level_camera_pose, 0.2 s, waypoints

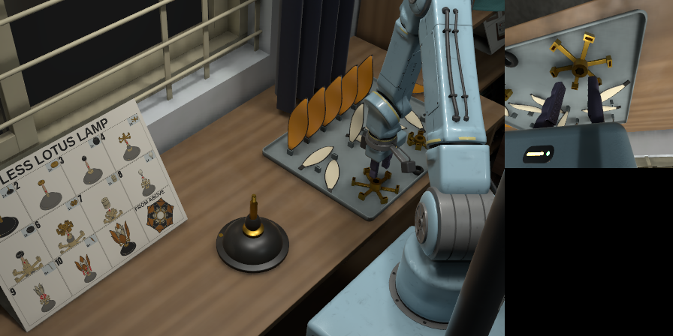R 303 1069 1163, 0 100 0, -69 0 -72, 37. Base. Camera 1139, 1 67 74, 100 -2 0
R576767541500600500431500428037 B500500500

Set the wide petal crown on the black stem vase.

R576768541
